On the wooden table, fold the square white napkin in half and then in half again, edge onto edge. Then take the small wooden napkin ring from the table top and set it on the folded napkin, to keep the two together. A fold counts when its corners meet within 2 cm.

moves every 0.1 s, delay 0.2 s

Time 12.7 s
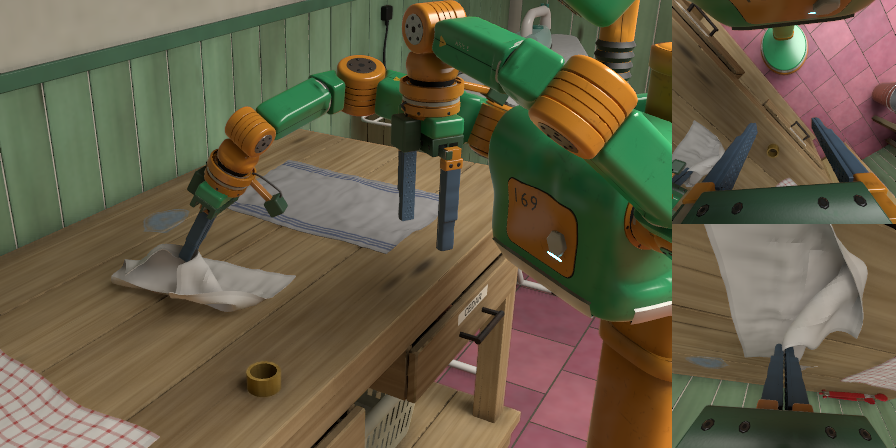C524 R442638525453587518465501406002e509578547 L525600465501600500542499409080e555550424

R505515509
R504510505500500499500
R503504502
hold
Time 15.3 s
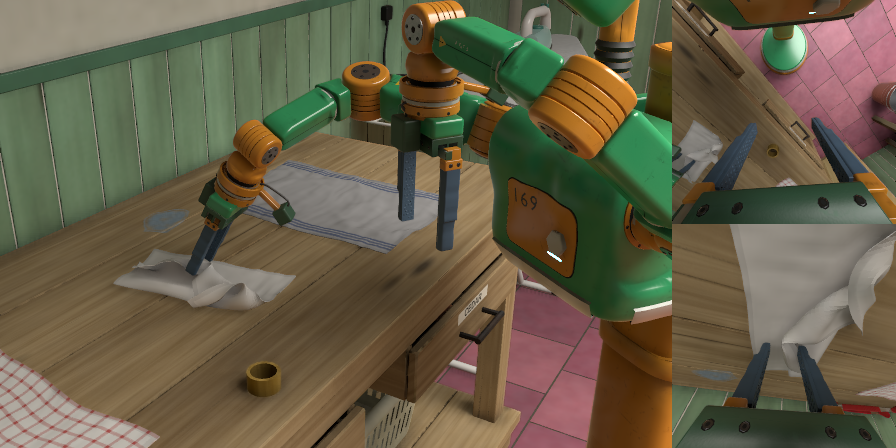C524 R444642531456588518465501406041e511579551 L525600465501600500542499409080e555550424

R496474488497499492500
R495474484496499489504
R496479484497500491500
R498487488498500494500
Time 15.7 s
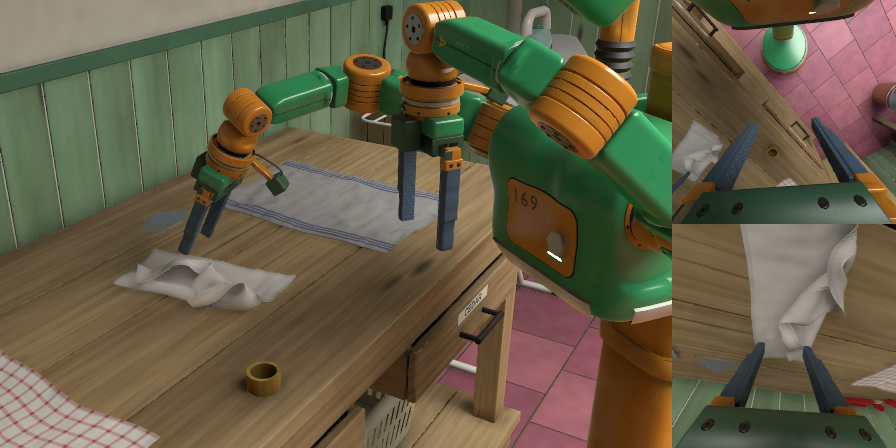C524 R443632528462591515465501406056e509576547 L525600465501600500542499409080e555550424

R500494495
hold
hold
R502499500
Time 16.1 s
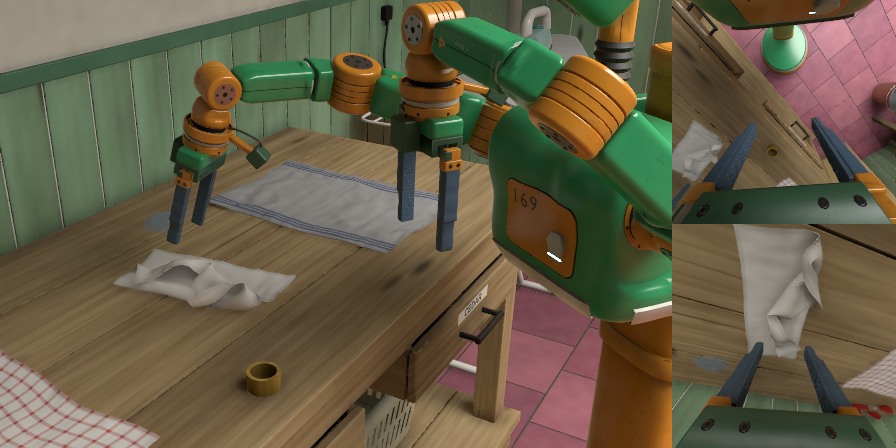C524 R441626524472595512466502406060e505573537 L525600465501600500542499409080e555550424

R502499499500500500497
R503501496500497500497
R504503493499493499500
R505506488499488499500
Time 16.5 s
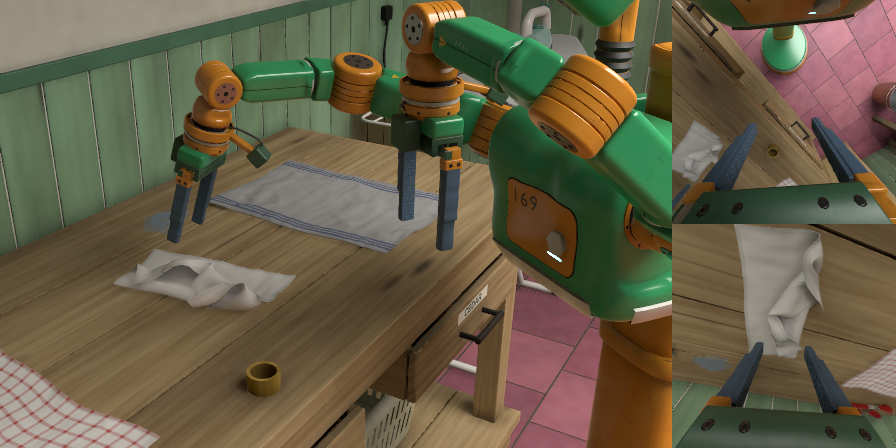C524 R441626524472595512466502406060e506573537 L525600465501600500542499409080e555550424

R507508484499485498500
R508509482500483497500e499500496
R508509481499482497486e498502496
R507509481499481498500e498504497
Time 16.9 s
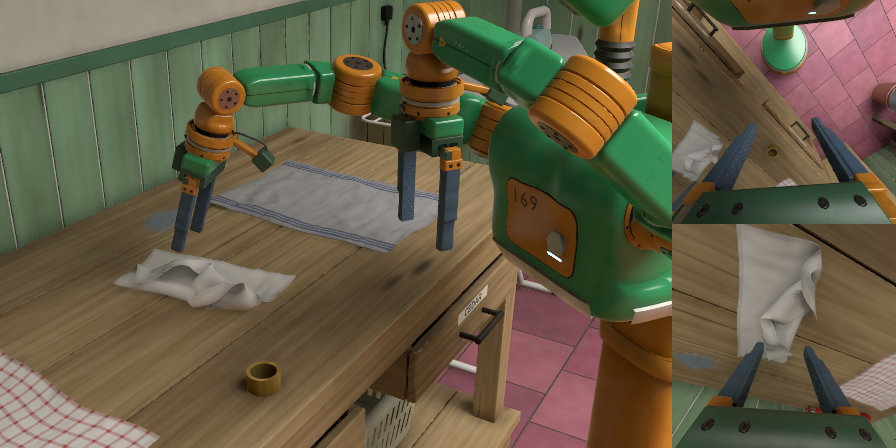C524 R443629518473596506484501401057e505574538 L525600465501600500542499409080e555550424

R508510482499481497495
R508509482499482497500
R508509483499483498500
R507506487499487498500
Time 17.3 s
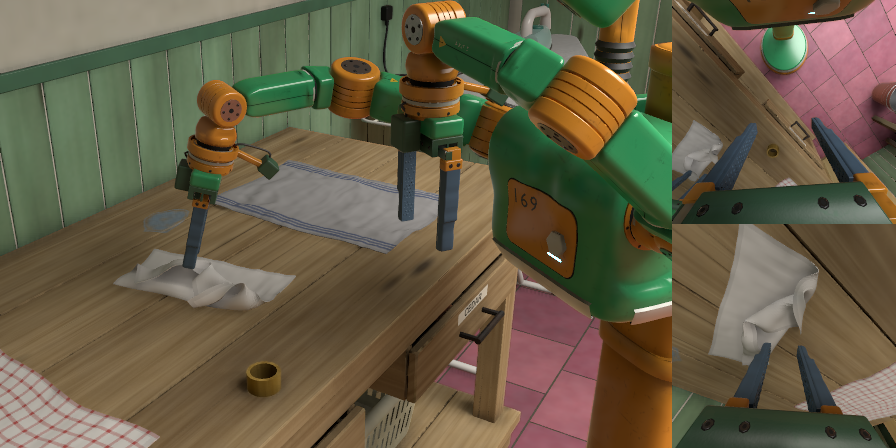C524 R446633511476597499511501401038e505576536 L525600465501600500542499409080e555550424

R505504491499492499500
R503502495500496500500
R502500499500498500497
R502499500500500500497
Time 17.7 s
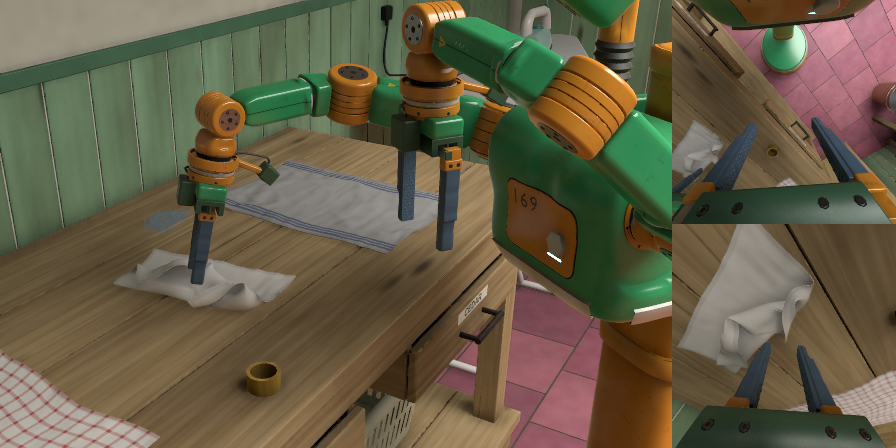C524 R447636506479598494527500404038e504577535 L525600465501600500542499409080e555550424

hold
R502500500500500500500
hold
hold
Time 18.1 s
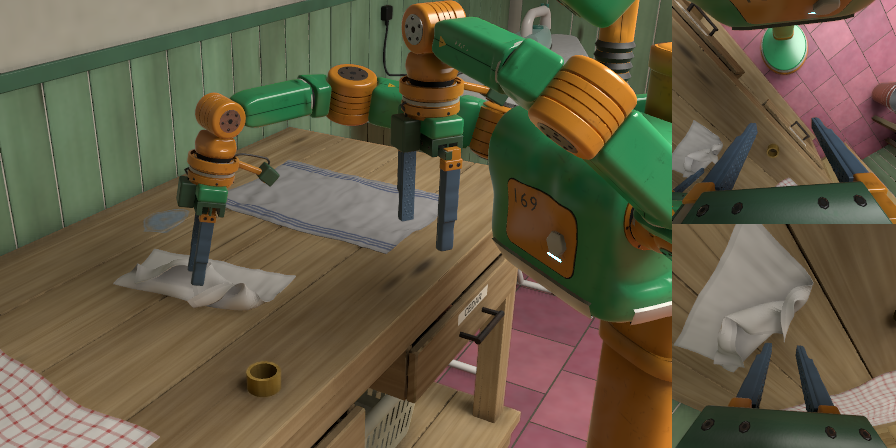C524 R447636506479598494528500404035e504577535 L525600465501600500542499409080e555550424

hold
R503503500500500500497
R504507500
R505512500500500500494
R505516500501501500493
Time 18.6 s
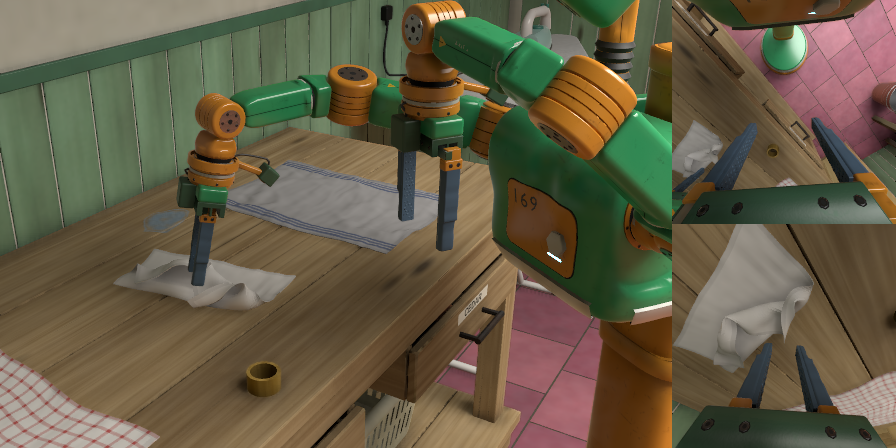C524 R448637506480598494528500404032e504578536 L525600465501600500542499409080e555550424

R504517500
R502515499
R502511500
R502507500500500500487
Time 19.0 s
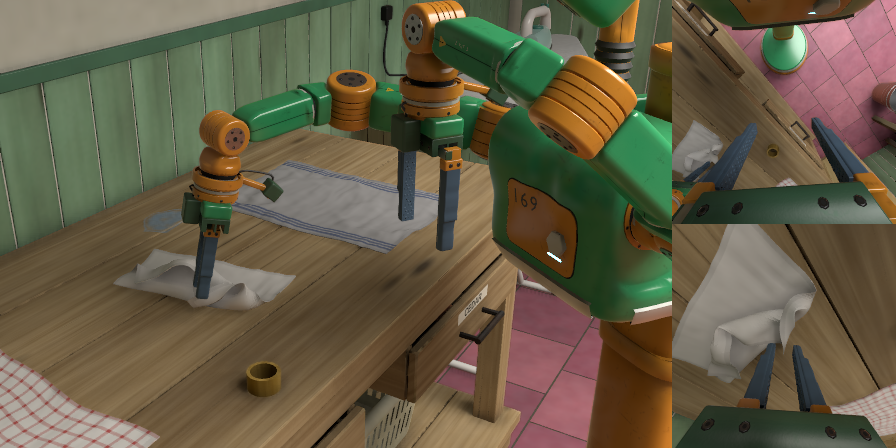C524 R449644506480598495528501404025e504581536 L525600465501600500542499409080e555550424

hold
R502500499499500500488
hold
R502500499500500500500
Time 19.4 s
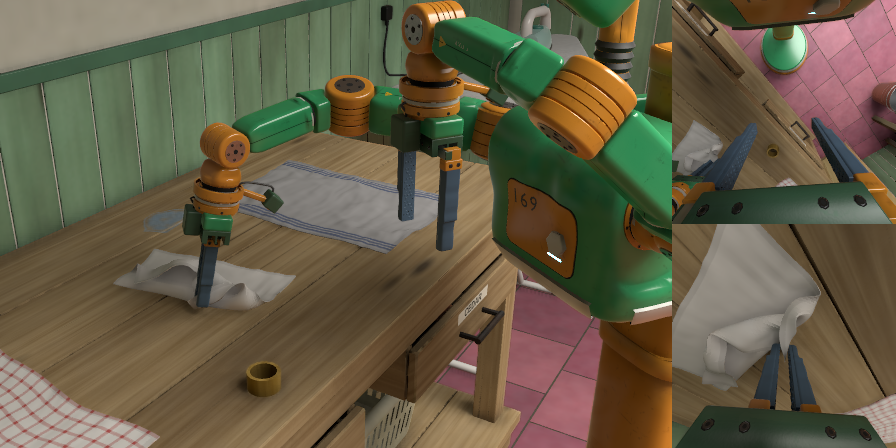C524 R449647506480598495528500404003e504582537 L525600465501600500542499409080e555550424

hold
R501499500
hold
hold
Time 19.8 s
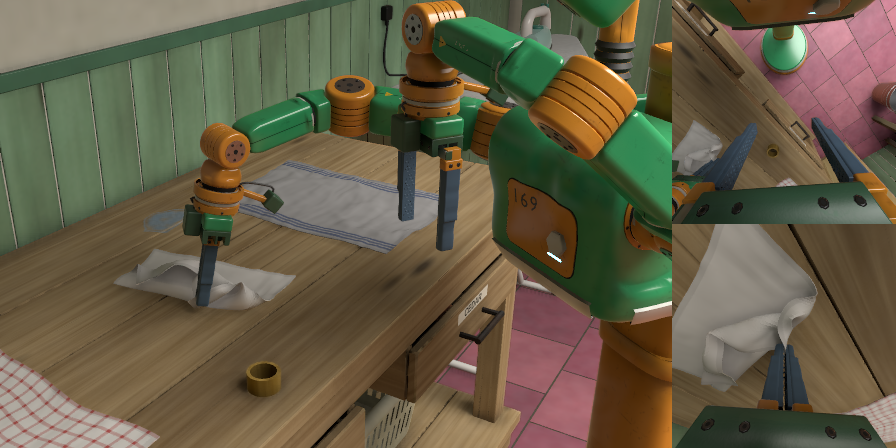C524 R449647506480598494528500404002e504582536 L525600465501600500542499409080e555550424

hold
R503494501499503501500
R505487502499507501500
R508479504498511501500
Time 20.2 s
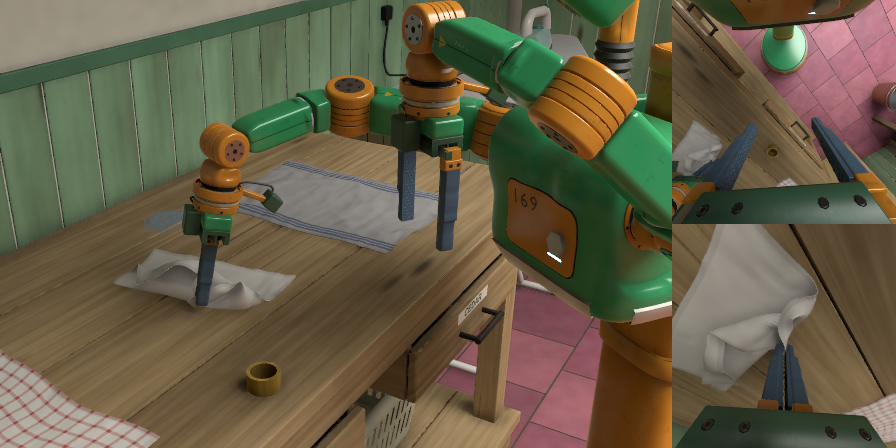C524 R449646506480598494526500403002e504581537 L525600465501600500542499409080e555550424

R510473506496515500500
R511473507495517500500e508488514
R513477509496518501500e509489515
R514482510496519501500e510492516
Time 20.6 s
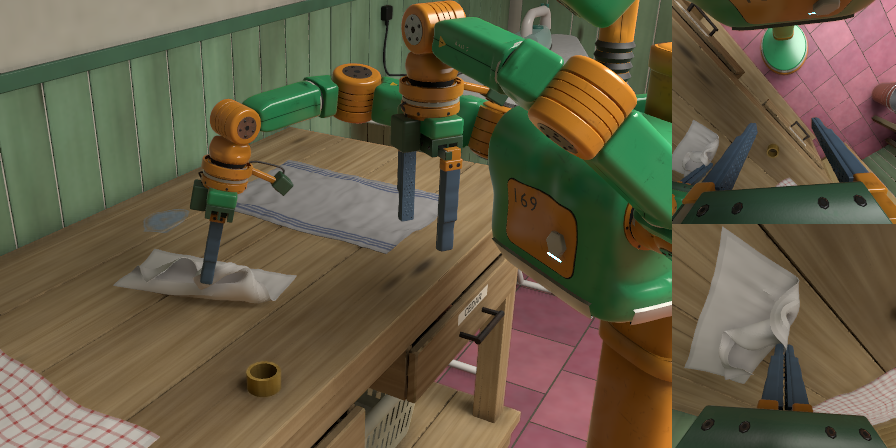C524 R452636508477597493507494400002e507577543 L525600465501600500542499409080e555550424

R514485510496519500500
R514489510496519500500
R515493511496519500500
R516496511495518500500
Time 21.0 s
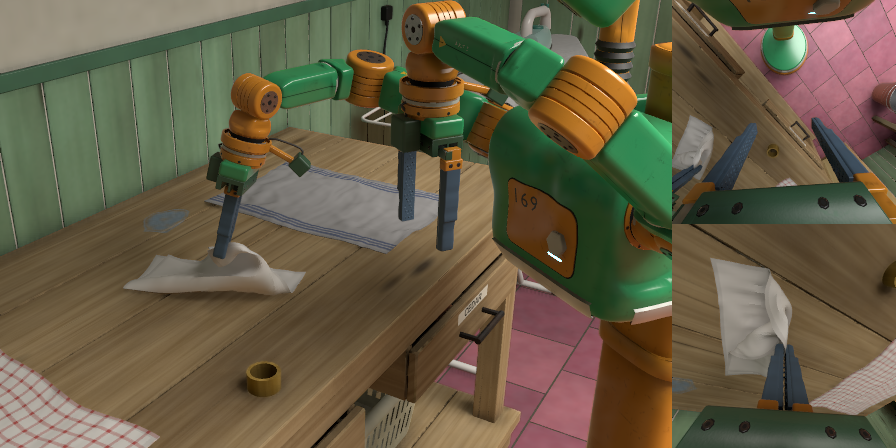C524 R457629513473596494479488403002e512574550 L525600465501600500542499409080e555550424

R515498511495518500500
R515501511496519500500
R516504510496519500500
R517508509496518501500
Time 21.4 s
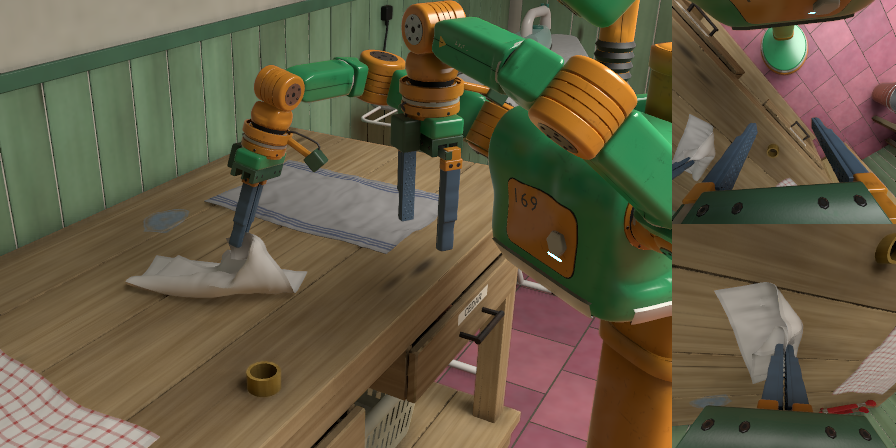C524 R463629518470595494454481413002e516577557 L525600465501600500542499409080e555550424

R517511510496518501500
R516513510496518500500
R515514509496517500500
R514516507496515500500
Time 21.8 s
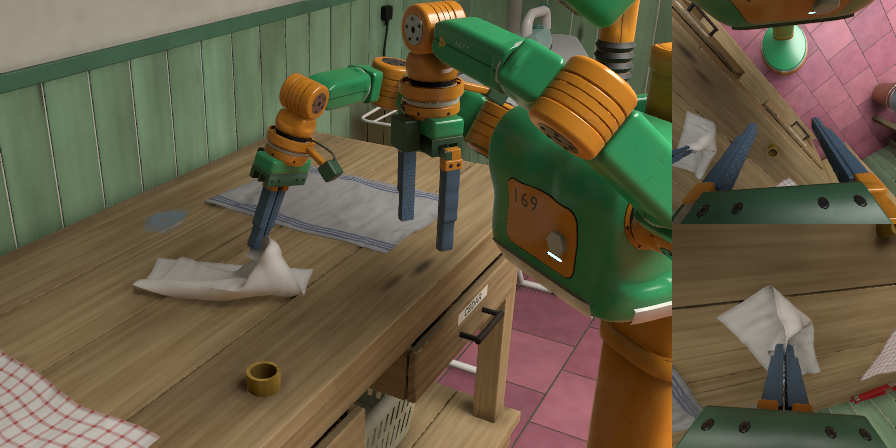C524 R469633522467594496434474430002e522581563 L525600465501600500542499409080e555550424

R512518506497513500500
R511519505498511500500
R510518505498510500500
R508514504498508500500
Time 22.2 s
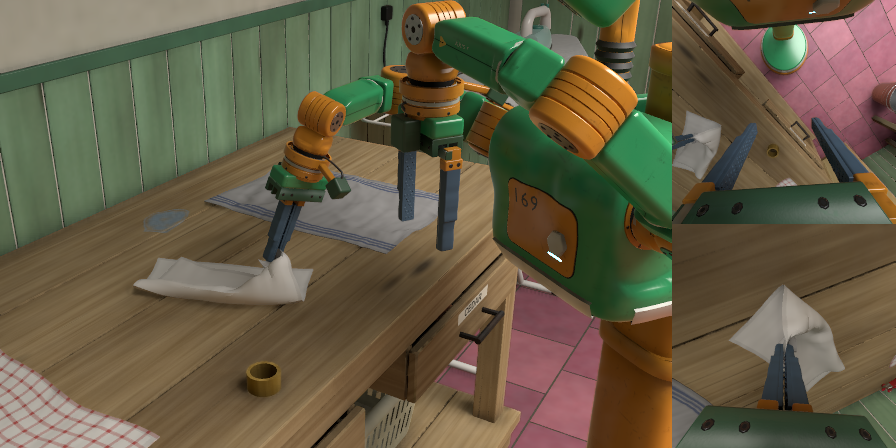C524 R474641525466594498422471445002e525584566 L525600465501600500542499409080e555550424

R506509502499505500500
R504505500499503500500
hold
hold
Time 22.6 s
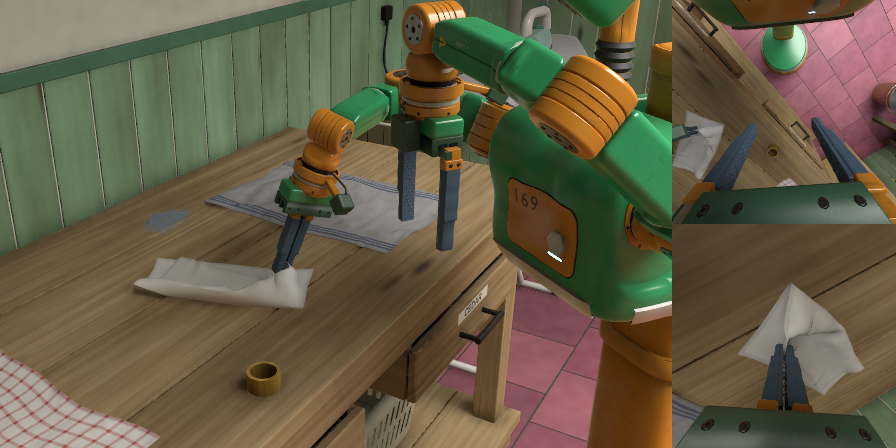C524 R476645526466594499417469453002e527586567 L525600465501600500542499409080e555550424

hold
R503498501
R505497502
R508495503
R511494504501499500500
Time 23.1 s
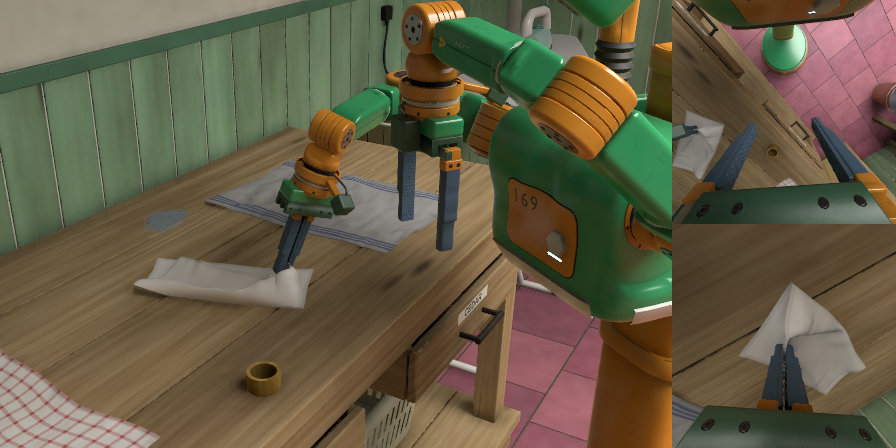C524 R477645527466594499417469453002e528586568 L525600465501600500542499409080e555550424

R512497505
R512500506
R512503506
R512504505
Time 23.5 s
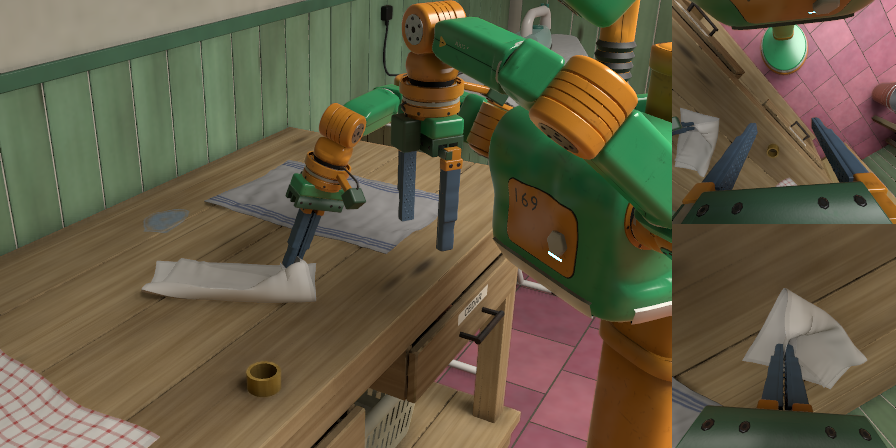C524 R481644529466594499418469452002e532588570 L525600465501600500542499409080e555550424

R509504504
R506502502
hold
hold
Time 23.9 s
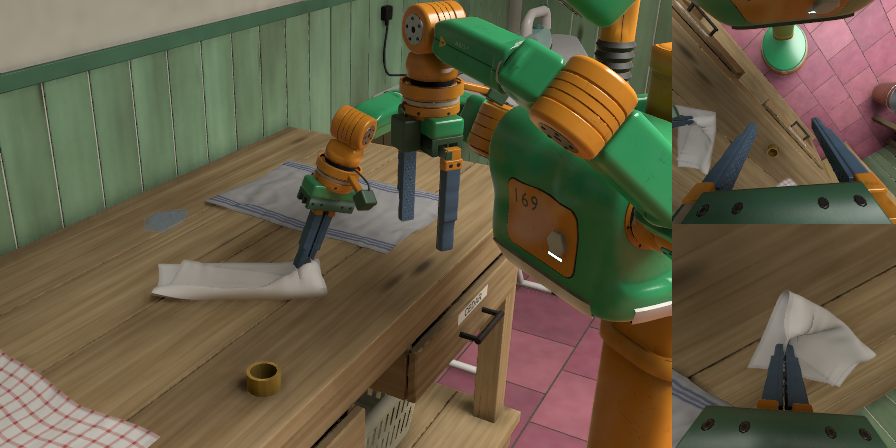C524 R484645531466594499418470452002e536590572 L525600465501600500542499409080e555550424

R501500500
hold
R501499500500500501513
hold
R501500499500500500516
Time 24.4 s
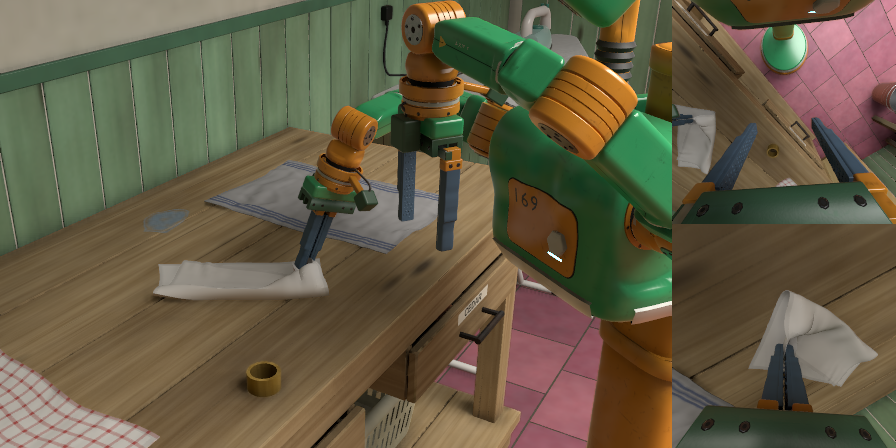C524 R484645531466594499418470452014e536590572 L525600465501600500542499409080e555550424

hold
hold
hold
R502499500
hold
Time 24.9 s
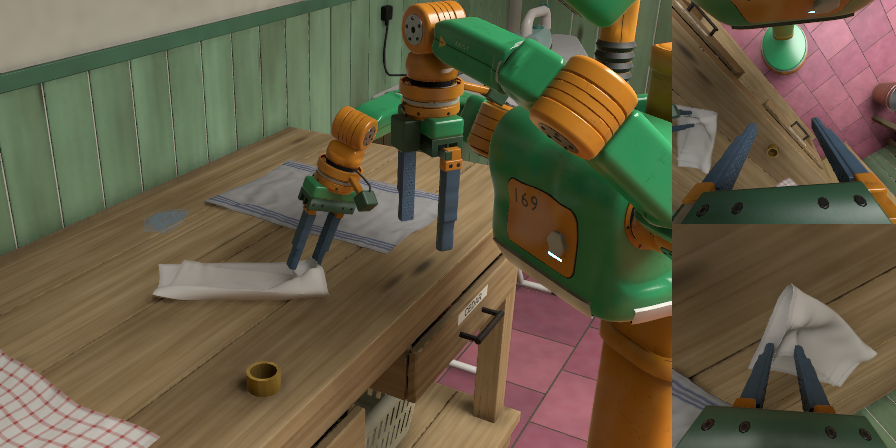C524 R484645531466594499418470452030e536590572 L525600465501600500542499409080e555550424

hold
R501496499
R501491499
R501484499
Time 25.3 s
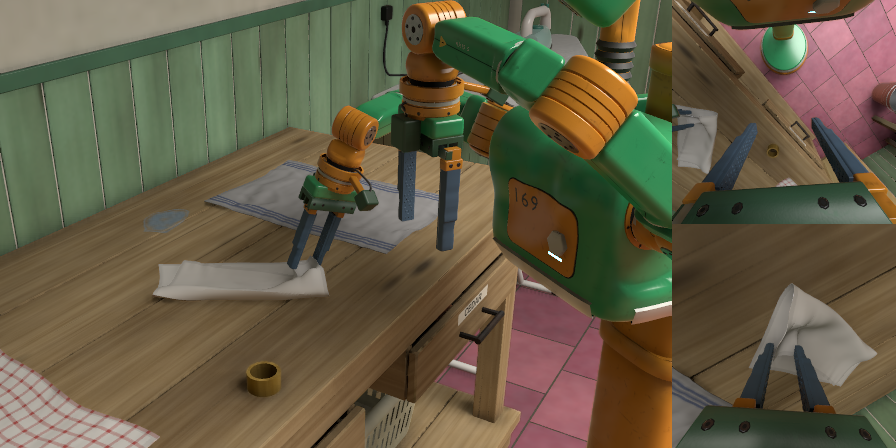C524 R485645531466594499418470452030e536590572 L525600465501600500542499409080e555550424

R500479499501499499507
R497478498502497497500
R493480496504494494514
R490482494506491491500
